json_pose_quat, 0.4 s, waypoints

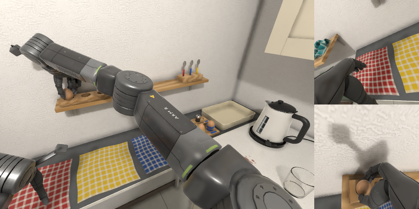R 700 -230 344, 17 11 -98, 56 -83 0, 35, tips 15 20 124, 24 70 125, 6 70 125, -10 40 59, -21 41 53. L 513 -17 135, 0 0 -100, -100 0 0, 96, tips 15 12 123, 21 -106 124, 4 -106 125, -13 -107 122, -28 -104 102. Base. Head -49 30. Camera 54 -70 601, 57 -65 -50, -75 -66 0
{"right": {"position": [0.700, -0.230, 0.344], "rotation": [0.030, -0.950, -0.293, -0.099], "gripper": 0.035, "thumb": [0.015, 0.020, 0.124], "index": [0.024, 0.070, 0.125], "middle": [0.006, 0.070, 0.125], "ring": [-0.010, 0.040, 0.059], "little": [-0.021, 0.041, 0.053]}, "left": {"position": [0.513, -0.017, 0.135], "rotation": [0.000, 0.708, -0.707, -0.002], "gripper": 0.096, "thumb": [0.015, 0.012, 0.123], "index": [0.021, -0.106, 0.124], "middle": [0.004, -0.106, 0.125], "ring": [-0.013, -0.107, 0.122], "little": [-0.028, -0.104, 0.102]}, "base": [0.000, 0.000, 0.000], "head": [-0.851, 0.519]}

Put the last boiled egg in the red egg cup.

{"right": {"position": [0.680, -0.236, 0.369], "rotation": [0.030, -0.951, -0.292, -0.099], "gripper": 0.019, "thumb": [0.016, 0.028, 0.123], "index": [0.024, 0.066, 0.124], "middle": [0.006, 0.067, 0.124], "ring": [-0.011, 0.041, 0.058], "little": [-0.021, 0.042, 0.052]}, "left": {"position": [0.513, -0.016, 0.135], "rotation": [0.000, 0.708, -0.707, -0.001]}}
